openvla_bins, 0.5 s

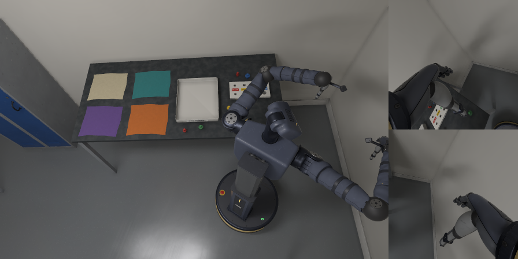R 969 105 1424, 9 46 88, 57 -75 33, 96, tips 15 -12 123, 21 106 124, 4 106 125, -13 107 122, -28 104 102. L 701 -221 1467, 9 46 88, -57 75 -33, 96, tips 15 12 123, 21 -106 124, 4 -106 125, -13 -107 122, -28 -104 102. Base. Camera 1734, -9 -46 -88

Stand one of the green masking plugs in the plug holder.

128 129 128 128 128 128 255 128 128 128 128 128 128 128 128 128 128 128 128 128 128 128 128 128 128 128 128 128 255 128 128 128 128 128 128 128 128 128 128 128 128 128 128 128 128 128 174
